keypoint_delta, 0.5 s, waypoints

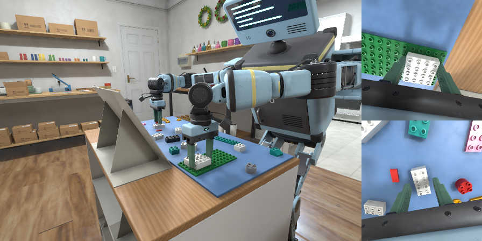R -137 253 1015, 0 100 1, -50 -1 86, 45. L 57 265 537, 0 100 0, -81 0 -59, 62. Base. Camera 304, -1 24 97, 100 2 0

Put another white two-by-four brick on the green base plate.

R500500500 L500517500508500506492500495 B500500500
